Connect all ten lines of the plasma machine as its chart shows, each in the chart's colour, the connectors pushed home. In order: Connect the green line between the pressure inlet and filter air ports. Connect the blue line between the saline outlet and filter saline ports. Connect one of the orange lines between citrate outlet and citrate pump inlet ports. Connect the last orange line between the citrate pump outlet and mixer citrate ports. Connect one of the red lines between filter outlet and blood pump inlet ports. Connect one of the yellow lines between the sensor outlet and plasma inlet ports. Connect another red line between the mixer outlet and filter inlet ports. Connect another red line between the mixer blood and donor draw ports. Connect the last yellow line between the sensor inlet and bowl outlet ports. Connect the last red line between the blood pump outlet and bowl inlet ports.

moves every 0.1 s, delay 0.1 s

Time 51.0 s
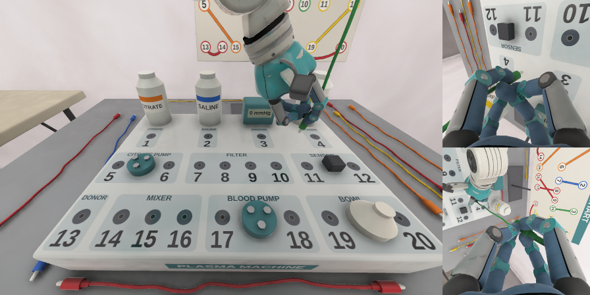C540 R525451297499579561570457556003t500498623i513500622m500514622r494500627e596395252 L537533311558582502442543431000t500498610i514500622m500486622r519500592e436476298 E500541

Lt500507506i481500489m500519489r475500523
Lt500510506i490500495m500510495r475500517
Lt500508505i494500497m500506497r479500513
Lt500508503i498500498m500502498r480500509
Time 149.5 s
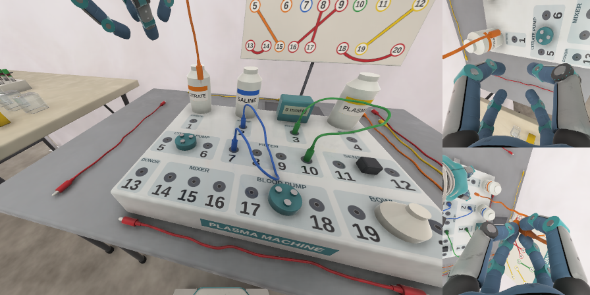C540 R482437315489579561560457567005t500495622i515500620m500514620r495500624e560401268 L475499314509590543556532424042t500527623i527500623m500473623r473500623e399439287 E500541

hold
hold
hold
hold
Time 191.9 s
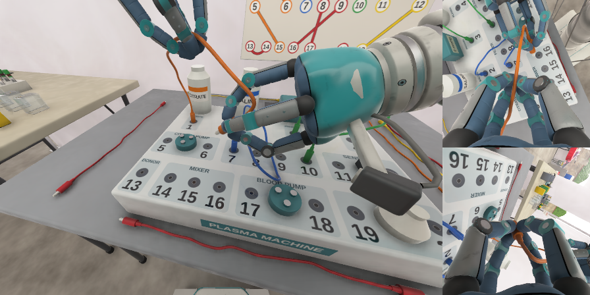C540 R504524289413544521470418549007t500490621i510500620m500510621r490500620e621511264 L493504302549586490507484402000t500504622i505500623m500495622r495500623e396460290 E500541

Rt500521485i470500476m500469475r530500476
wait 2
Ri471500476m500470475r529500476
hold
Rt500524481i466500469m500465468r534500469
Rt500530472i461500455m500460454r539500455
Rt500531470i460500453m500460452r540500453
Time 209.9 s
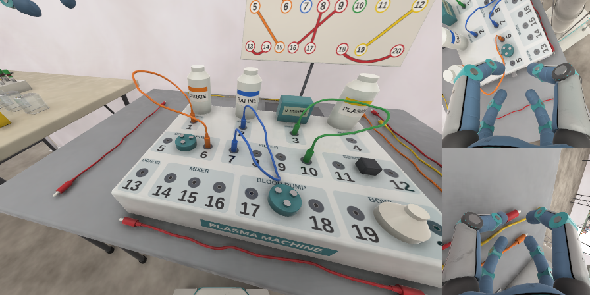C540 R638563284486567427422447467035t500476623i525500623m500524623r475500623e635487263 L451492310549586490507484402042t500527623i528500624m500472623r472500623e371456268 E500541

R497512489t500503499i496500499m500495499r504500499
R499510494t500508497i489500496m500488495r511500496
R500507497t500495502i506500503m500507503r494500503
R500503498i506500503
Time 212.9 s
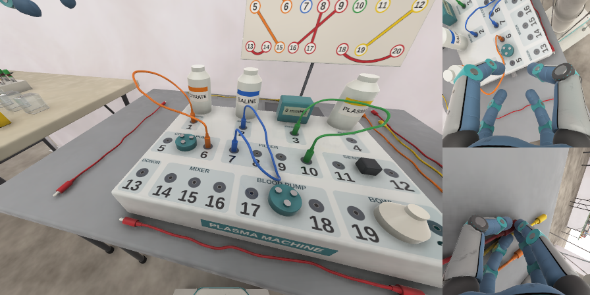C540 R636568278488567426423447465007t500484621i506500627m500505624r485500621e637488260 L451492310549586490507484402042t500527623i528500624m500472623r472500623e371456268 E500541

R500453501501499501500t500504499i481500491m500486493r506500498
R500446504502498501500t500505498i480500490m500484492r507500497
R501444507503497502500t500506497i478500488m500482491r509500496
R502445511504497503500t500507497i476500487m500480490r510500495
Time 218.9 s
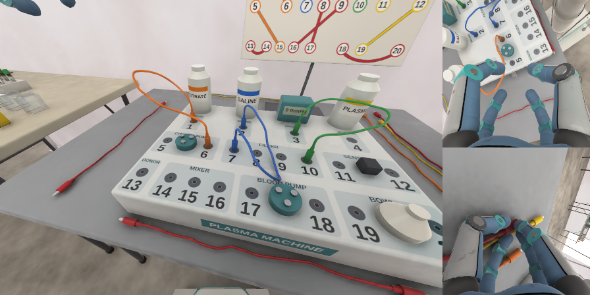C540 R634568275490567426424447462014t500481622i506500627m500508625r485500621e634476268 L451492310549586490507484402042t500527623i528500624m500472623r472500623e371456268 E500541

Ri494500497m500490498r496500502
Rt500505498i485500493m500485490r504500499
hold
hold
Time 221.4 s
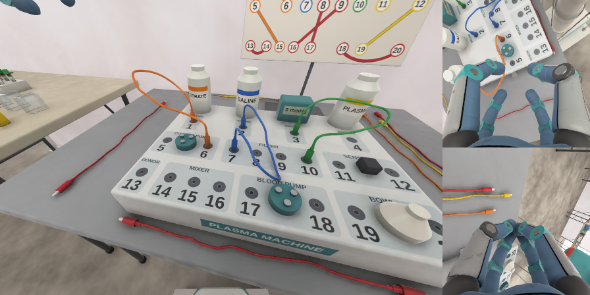C540 R636527288492572432432446451004t500491624i502500622m500508626r492500624e637452261 L451492310549586490507484402042t500527623i528500624m500472623r472500623e371456268 E500541

R499534494497504498500t500489499i516500501m500510498r489500499
R500542493496505497500t500481499i526500501m500519498r481500500
R501545492497505497500t500482499i525500501m500519499r480500500
R501544493497504497500t500489500
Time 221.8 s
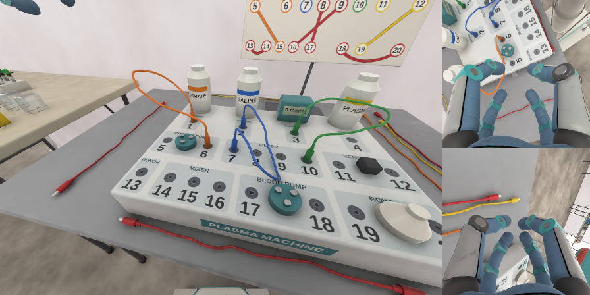C540 R636543286490569428427446458027t500478623i518500623m500519624r481500623e636460265 L451492310549586490507484402042t500527623i528500624m500472623r472500623e371456268 E500541

R501540494498503497500
R500529496499502498500t500499500i503500500r497500500
R500518497
R500508498500501500500
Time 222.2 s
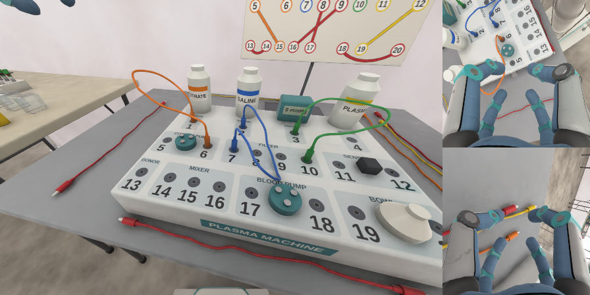C540 R636559284489567427423447463044t500471623i529500623m500529623r471500623e633472270 L451492310549586490507484402042t500527623i528500624m500472623r472500623e371456268 E500541

hold
hold
R499501494t500503500i498500500m500496499r503500500
R498505488500499500500t500505500i496500500m500495499r505500500
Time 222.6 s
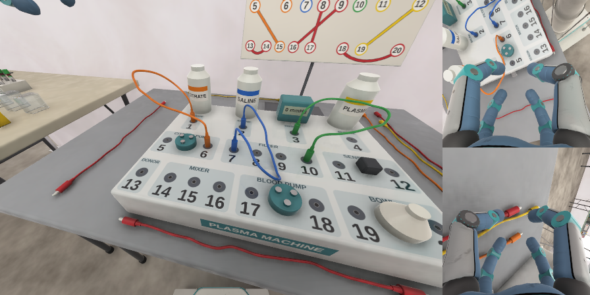C540 R636561283489567427423447464044t500471623i529500623m500529623r471500623e632474270 L451492310549586490507484402042t500527623i528500624m500472623r472500623e371456268 E500541

R497508482499499500500m500495500
R497510480t500501500i499500500m500499500r501500500
R497511484t500506498i492500497m500491497r509500497
R498512490500499500500t500501500i498500500m500499500r501500500
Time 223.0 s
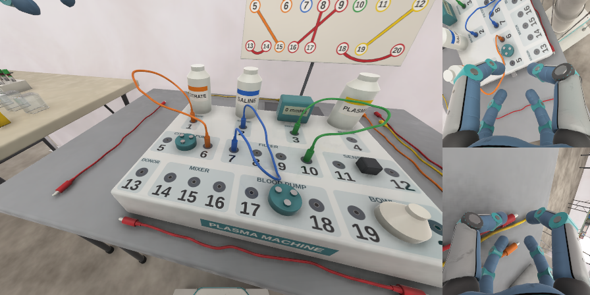C540 R635565276489566426423447464035t500475623i525500623m500524623r475500623e634474267 L451492310549586490507484402042t500527623i528500624m500472623r472500623e371456268 E500541

R499510495t500506498i492500498m500491497r509500497
R499507497t500498501i502500502m500503502r497500502
Rm500503501r494500502
R502503497r491500504
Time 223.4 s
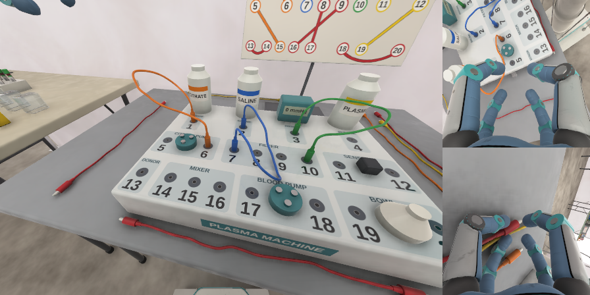C540 R634568274490566426424447463026t500480622i521500622m500520622r483500620e634477267 L451492310549586490507484402042t500527623i528500624m500472623r472500623e371456268 E500541

Rt500501501i496500500m500496500r498500503
Ri495500500m500496500r499500503
Rt500502501i495500500m500496500
Ri495500500m500496500r500500502
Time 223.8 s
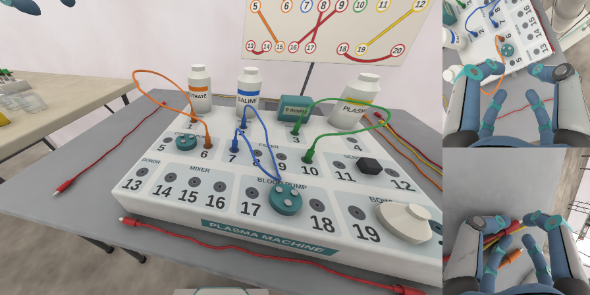C540 R634568275490567426424447463024t500482622i520500623m500519623r484500621e634477267 L451492310549586490507484402042t500527623i528500624m500472623r472500623e371456268 E500541

Rt500497501i495500500m500496500r496500502
Ri495500500m500496500
Ri495500500m500496500
Ri495500500m500495500
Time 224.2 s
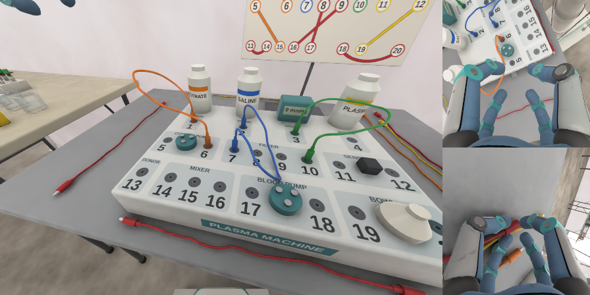C540 R634568275489567426424447463020t500482622i514500623m500515623r484500621e634477267 L451492310549586490507484402042t500527623i528500624m500472623r472500623e371456268 E500541

Ri495500500
Ri494500500m500495500
Ri494500500m500495500
Ri494500499m500495500
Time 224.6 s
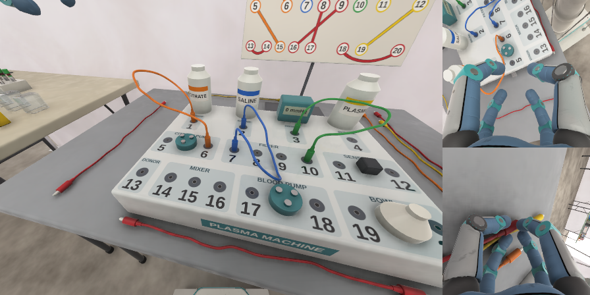C540 R634568275489567426424447463015t500482622i509500624m500511623r484500621e634477267 L451492310549586490507484402042t500527623i528500624m500472623r472500623e371456268 E500541

Ri493500501m500495500r496500502
Ri493500501m500494499
Ri492500500m500492501
Ri496500498m500491500r495500502
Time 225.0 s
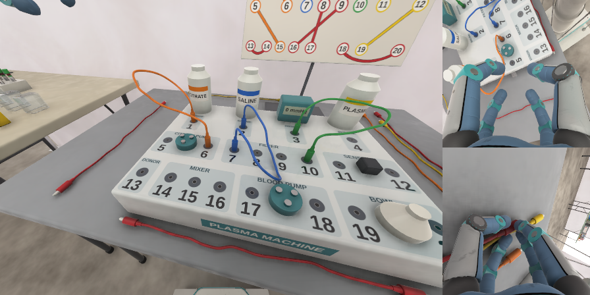C540 R634568275489567426424447463013t500482622i505500627m500508625r484500621e634477267 L451492310549586490507484402042t500527623i528500624m500472623r472500623e371456268 E500541

Rt500499501i495500498m500490499r496500502
Rt500505499i485500493m500486490r504500499
Rm500486489
Rm500485490r505500499
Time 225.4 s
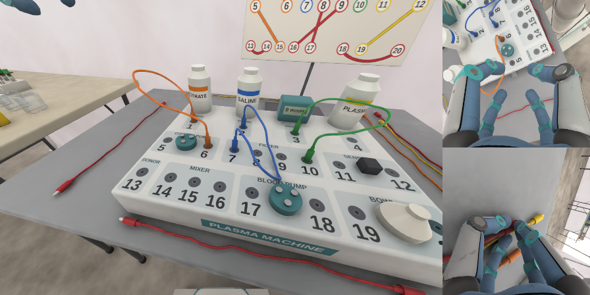C540 R634568275490566426424447463010t500483622i505500627m500507627r484500621e634477267 L451492310549586490507484402042t500527623i528500624m500472623r472500623e371456268 E500541

Rt500503499i485500493m500484493
hold
Rr505500499
Rt500503499i485500493m500483493
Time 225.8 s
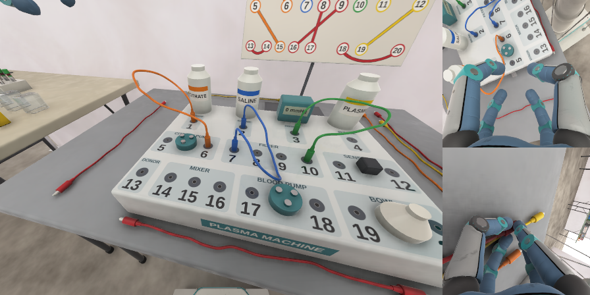C540 R634568275490566426424447463009t500485622i504500627m500507627r484500621e634477267 L451492310549586490507484402042t500527623i528500624m500472623r472500623e371456268 E500541

hold
Ri484500492
Rm500482492
R501503496
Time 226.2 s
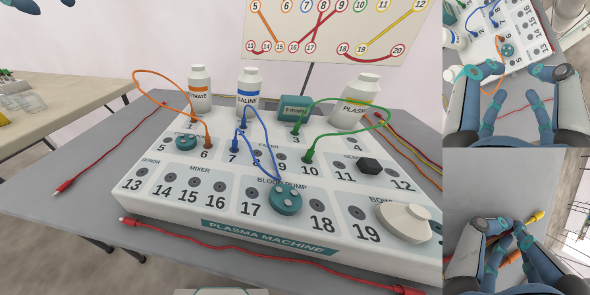C540 R634568275490566426424447463008t500485622i504500627m500507628r485500621e634477267 L451492310549586490507484402042t500527623i528500624m500472623r472500623e371456268 E500541

hold
hold
hold
hold
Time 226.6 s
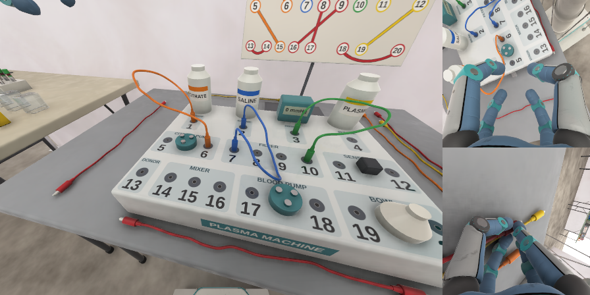C540 R634568275490566426424447463008t500485622i503500627m500507628r485500621e634477267 L451492310549586490507484402042t500527623i528500624m500472623r472500623e371456268 E500541

hold
hold
hold
hold
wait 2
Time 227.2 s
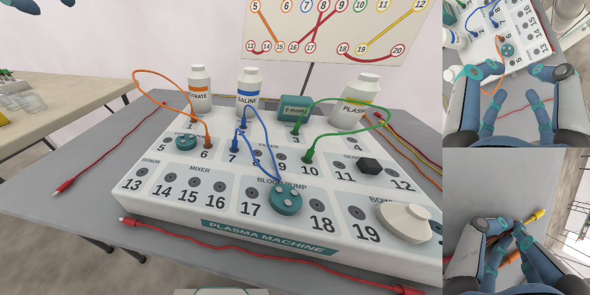C540 R634568275490566426424447463008t500485622i503500627m500507628r485500621e634477267 L451492310549586490507484402042t500527623i528500624m500472623r472500623e371456268 E500541

hold
hold
hold
hold
hold
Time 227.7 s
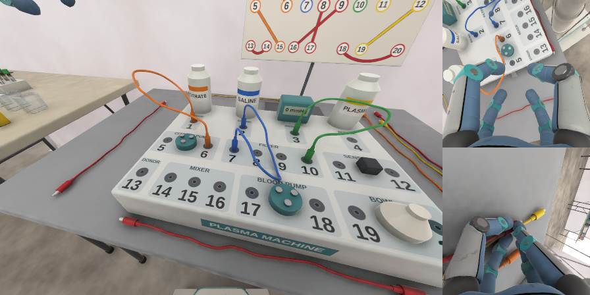C540 R634568275490566426424447463008t500485622i503500627m500507628r485500621e634477267 L451492310549586490507484402042t500527623i528500624m500472623r472500623e371456268 E500541

R501495496
R501485496e504486497
R501469499501500500500t500503499i486500493m500481491r506500498e507474493
R500455502501499501500t500503499i489500494m500478490r506500498e509466488
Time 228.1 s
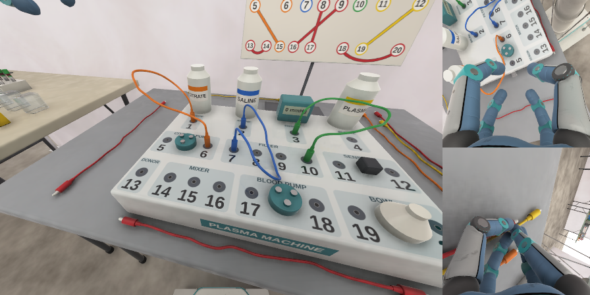C540 R634566274490566426424447463008t500487621i497500624m500508628r487500621e635474266 L451492310549587489507484402042t500527623i528500624m500472623r472500623e371456268 E500541

R500448506502498501500t500504498i489500493m500476488r508500496
R501447511503498502500t500501502i505500501m500492496r501500502
R502449518503497503500i508500500m500495495
R503451524504496503500t500501502r502500502
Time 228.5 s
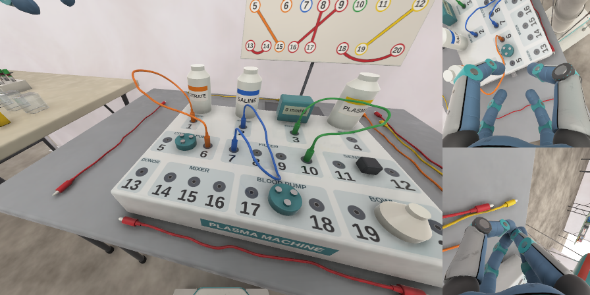C540 R635545277491569428426447459005t500489621i496500623m500508628r486500622e639459260 L451492310549586490507484402042t500527623i528500624m500472623r472500623e371456268 E500541

R504453528505496503500t500504501r505500500
R505454530505495504500t500505500r506500499
R504469521503497503500t500506499r507500499
R501488508501499501500t500507499r507500499
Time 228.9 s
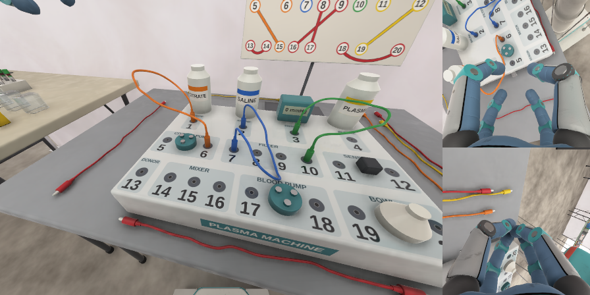C540 R636524289492573433431447450006t500490624i499500621m500509627r488500624e638452260 L451492310549586490507484402042t500527623i528500624m500472623r472500623e371456268 E500541

Rr507500499
Rt500507498r508500499
Rt500508496i498500499m500488494r508500496
R497504498t500509495r509500495
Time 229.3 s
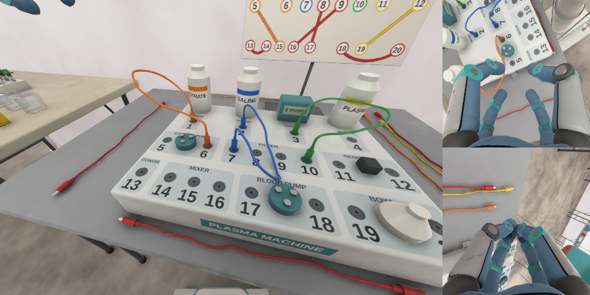C540 R637521291492574433432446449005t500491626i500500622m500510626r490500625e637451261 L451492310549586490507484402042t500527623i528500624m500472623r472500623e371456268 E500541

R495510497499502499500t500508496i498500499m500489494r507500495
R491520495498503499500t500501497i506500501m500496496r501500497
R486529493497504498500t500489499i519500503m500510498r489500499
R484536492497505498500t500481498i528500502m500518497r481500499
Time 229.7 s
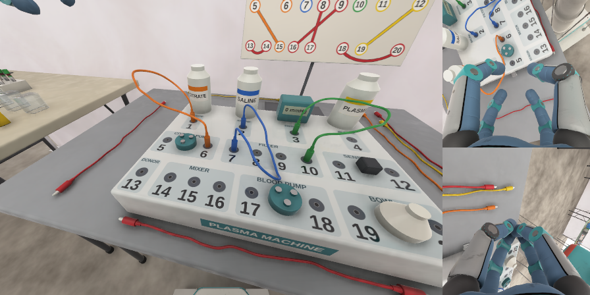C540 R634526290491573432431446452005t500491625i500500621m500509626r490500624e637453262 L451492310549586490507484402042t500527623i528500624m500472623r472500623e371456268 E500541

R483540493497505497500i526500502m500518498
R483542493496505497500
R483542493496505498500m500507500
R485538493497505498500
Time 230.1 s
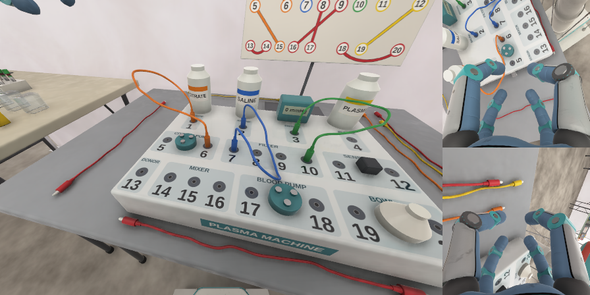C540 R627544287488569429425447460039t500473623i526500623m500526623r474500623e635462267 L451492310549586490507484402042t500527623i528500624m500472623r472500623e371456268 E500541

R487532494498504498500
R490523495
R494514497
R498505498
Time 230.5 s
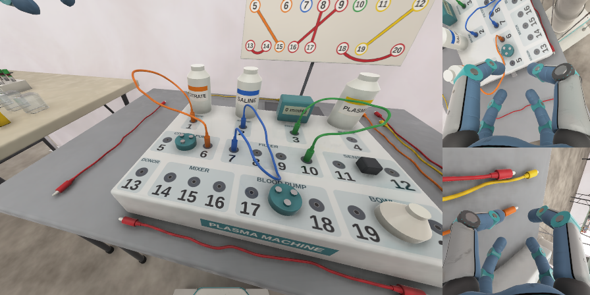C540 R621559285486567427422447467043t500472623i529500623m500528623r472500623e632472271 L451492310549586490507484402042t500527623i528500624m500472623r472500623e371456268 E500541

hold
hold
R500499500
hold
R499499499t500504500i496500500m500496500r505500500
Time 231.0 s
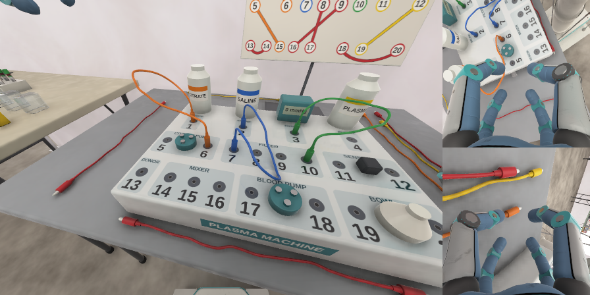C540 R620560284486567427422447466043t500472623i529500623m500528623r472500623e631473271 L451492310549586490507484402042t500527623i528500624m500472623r472500623e371456268 E500541

R498501494500501500500t500505500i495500500m500495500
R498505488t500501500i499500500m500499500r501500500
R497509482499500500500t500506498i491500497m500491497r509500497
R495511480t500501500i498500500m500499500r501500500e502500497
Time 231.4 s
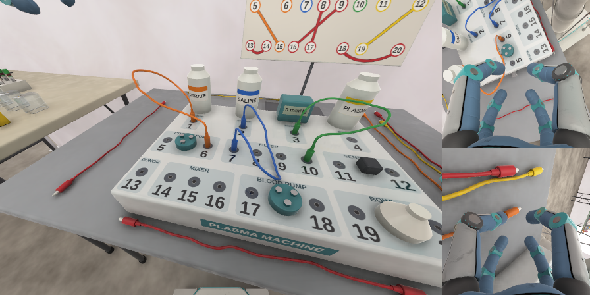C540 R620562282486567427422447467036t500475623i526500623m500525623r475500623e632473270 L451492310549586490507484402042t500527623i528500624m500472623r472500623e371456268 E500541

R496512484t500507498i490500497m500490497r510500497
R498511491t500498501i502500501m500502501r498500501
R499510495t500498501r497500501
R499507497
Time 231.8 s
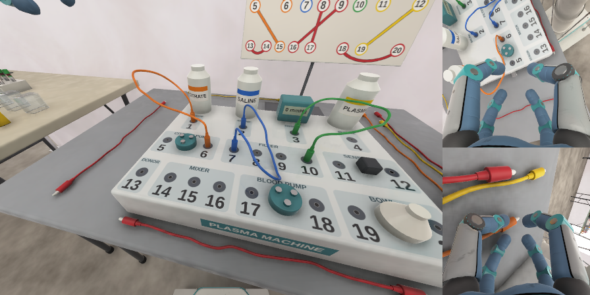C540 R618567275486566426422447467026t500480622i519500621m500519621r481500622e633474269 L451492310549586490507484402042t500527623i528500624m500472623r472500623e371456268 E500541

R499504498500500500500
Rt500502502i497500501m500497501r502500502
Rt500502501r502500501
Rt500502501i496500500m500496500r502500501
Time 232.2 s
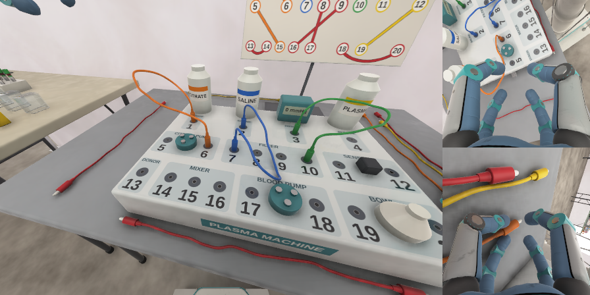C540 R618568275486566427422447467029t500481622i523500623m500523623r481500622e633475270 L451492310549586490507484402042t500527623i528500624m500472623r472500623e371456268 E500541

Rt500498501i494500500m500494500r497500501
Rt500497501i494500500
Ri495500500m500495500
Ri494500499m500494499
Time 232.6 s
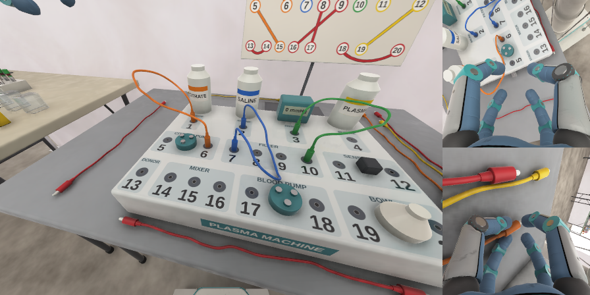C540 R618569275486566427422447467020t500483622i517500624m500517623r483500622e633475270 L451492310549586490507484402042t500527623i528500624m500472623r472500623e371456268 E500541

Ri494500500m500494500
Ri495500500m500495500
Ri495500500m500495500
Ri494500500m500494500
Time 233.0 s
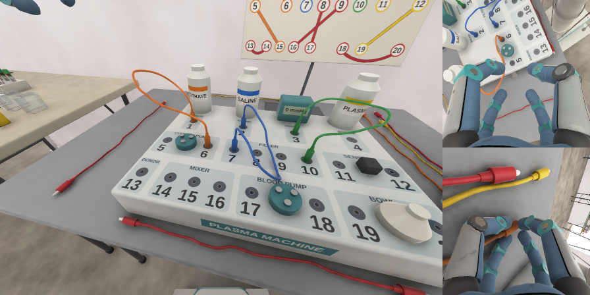C540 R618569275486566427422447467015t500483622i511500624m500511623r483500622e633475270 L451492310549586490507484402042t500527623i528500624m500472623r472500623e371456268 E500541

Ri494500500m500494500
Ri494500500m500494500
Rt500502499i493500495m500493495r503500499
Rt500509496i482500487m500482487r514500493
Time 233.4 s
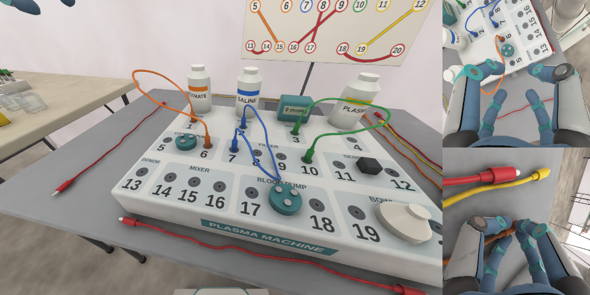C540 R618569275486566427422447467011t500483622i507500625m500507625r483500622e633475270 L451492310549586490507484402042t500527623i528500624m500472623r472500623e371456268 E500541

Rt500516491i474500478m500474478r523500486
Rt500516491i473500478m500474479r523500486
Ri474500479
hold
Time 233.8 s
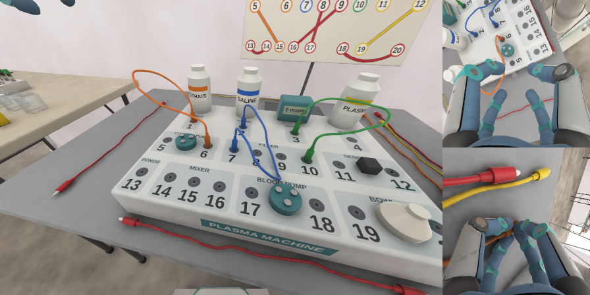C540 R618569275486566426422447467006t500486621i505500622m500505622r486500620e632475270 L451492310549586490507484402042t500527623i528500624m500472623r472500623e371456268 E500541

hold
hold
R500493499
R500484499
R500468500t500512494i478500483m500478484r518500489
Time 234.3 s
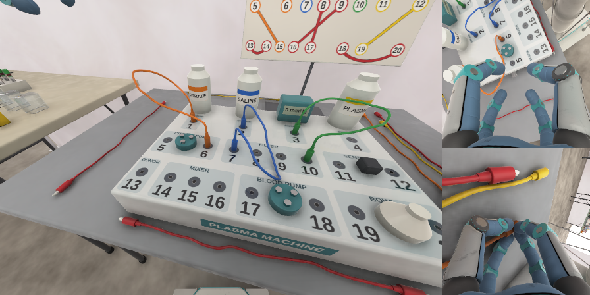C540 R618568275486566426422447468005t500486621i505500622m500505622r486500621e633475269 L451492310549586490507484402042t500527623i528500624m500472623r472500623e371456268 E500541

R499454500501499501500t500509496i482500487m500482488r514500492
R500448503502498502500
R501446506502497503500t500509495
R502446510503496503500
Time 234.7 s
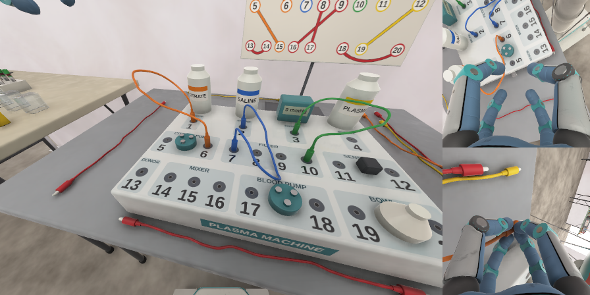C540 R618551276486567427423447465006t500485622i505500622m500505622r486500621e637463264 L451492310549586490507484402042t500527623i528500624m500472623r472500623e371456268 E500541

R502447513504495504500
R503447516504495505500
R504448518504494505500
R504449518505493505500
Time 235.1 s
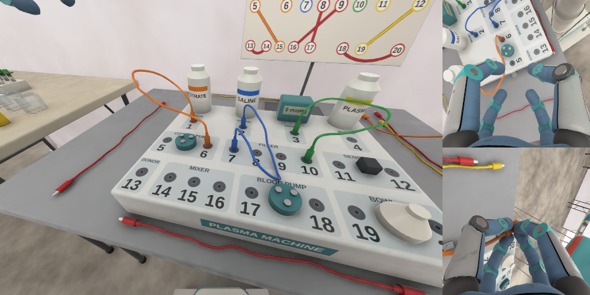C540 R619527282487571430429445457006t500485621i505500622m500505622r486500621e639452257 L451492310549586490507484402042t500527623i528500624m500472623r472500623e371456268 E500541

R503449518506492506500e497482496
R504448518507491507500e496482497
R504449517508490508500
R503451515509489509500
